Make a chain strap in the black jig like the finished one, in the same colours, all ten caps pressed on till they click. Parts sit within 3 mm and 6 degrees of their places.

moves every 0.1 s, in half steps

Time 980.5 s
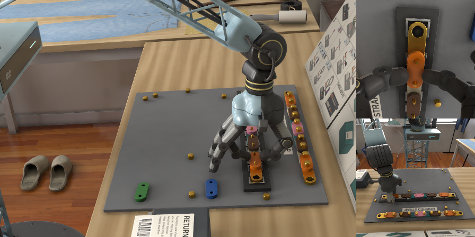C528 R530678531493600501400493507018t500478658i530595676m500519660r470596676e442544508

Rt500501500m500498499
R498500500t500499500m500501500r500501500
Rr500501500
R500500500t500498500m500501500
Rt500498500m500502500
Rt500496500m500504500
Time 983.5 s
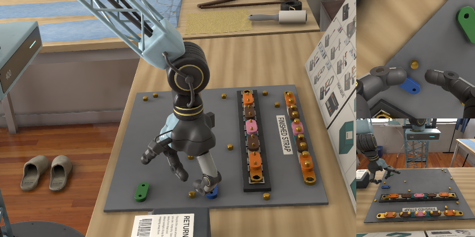C528 R493676508496600505438493578026t500475658i530624657m500524661r470624657e417523501

hold
hold
R502514500m500498499
R502528500t500502499i500497502m500495498r500497502
R502536500t500500499i500501500m500499499r500501500
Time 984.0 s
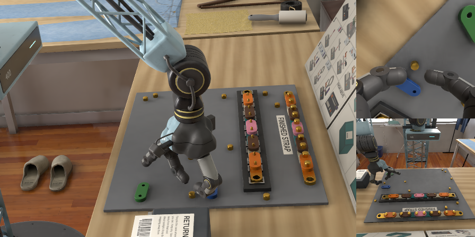C528 R493679508496600506438493578024t500475658i530624657m500522660r470624657e418525500

R500532500t500502499i500499501m500497499r500499501
R500520502t500501501i500502499m500501501r500502499
R500508502
Rt500500501
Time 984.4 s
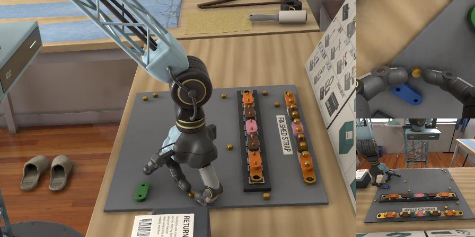C528 R493684508496600506438493578022t500476658i530625657m500521660r470625657e420528500

hold
Rt500502500m500498500
Rt500505500m500495500
hold
Rt500505500m500495500
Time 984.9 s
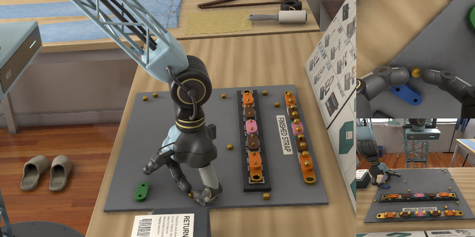C528 R493684508496600505438493578016t500479658i530625657m500518660r470625657e420527500

Rt500504500m500495500
Rt500503500m500495500
Rt500504500m500495500
Rt500501498m500496498
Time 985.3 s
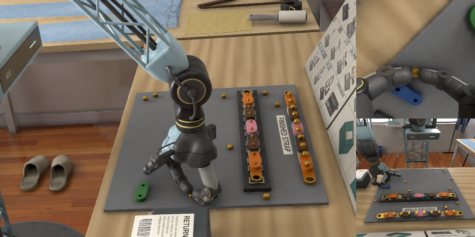C528 R493684508496600505438493578008t500482659i530625657m500514661r470625657e420527500

Rt500507495i500497503m500488492r500497503
Rt500509494i500493506m500484490r500493506
R500498500t500507496i500492507m500488493r500492507
R500482500t500509495i500493506m500486492r500493506
